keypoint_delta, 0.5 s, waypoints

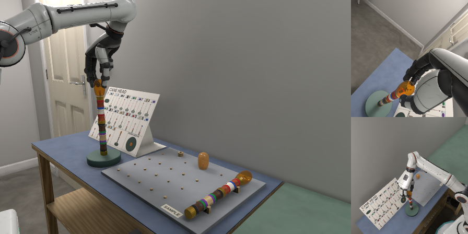R -300 99 970, -1 100 -2, -77 1 64, 35, tips 21 38 177, 34 94 179, 9 95 178, -14 57 92, -30 56 83. Base. Camera 429, 0 24 97, 100 0 0

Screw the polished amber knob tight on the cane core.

R500500499466500500535500507t501511497i499494498m500494498r500501492l500502493 B500500500
